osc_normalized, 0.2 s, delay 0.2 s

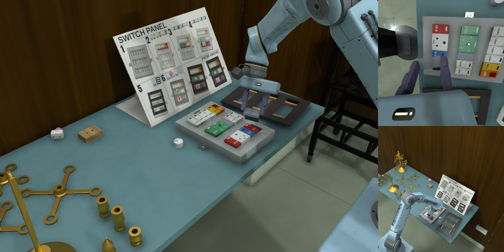R 536 0 938, -13 47 -88, 97 26 -1, 43. Camera 52 750 1475, 57 -60 -57, -73 -69 0

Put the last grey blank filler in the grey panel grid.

[0.010, -0.071, -0.090, 0.146, 0.016, -0.124, 0.08]
